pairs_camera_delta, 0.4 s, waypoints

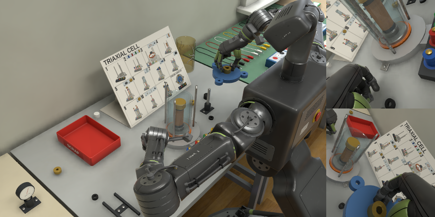R 251 -159 1391, 0 77 63, -100 -2 4, 24, tips 15 26 124, 24 65 126, 6 65 125, -10 43 56, -22 42 51. L -18 180 1280, 0 79 61, 13 60 -79, 18, tips 17 -24 106, 17 -71 108, 6 -43 74, -10 -40 66, -21 -39 60. Base. Camera 965, 1 -79 -62

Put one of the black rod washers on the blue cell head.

R: position x=-35 y=-5 z=-43 rotation rx=+0.4 ry=+19.6 rz=+15.9 grip=-15 thumb thumb_x=+2 thumb_y=+24 thumb_z=-8 index index_x=-2 index_y=-14 index_z=-4 middle middle_x=-1 middle_y=-12 middle_z=-5 ring ring_x=+0 ring_y=+0 ring_z=+0 little little_x=+0 little_y=+0 little_z=+0 | L: position x=+0 y=+0 z=+0 grip=+1 thumb thumb_x=+0 thumb_y=+0 thumb_z=+0 index index_x=+0 index_y=+0 index_z=+0 middle middle_x=+0 middle_y=+0 middle_z=+0 ring ring_x=+0 ring_y=+0 ring_z=+0 little little_x=+1 little_y=+0 little_z=+0
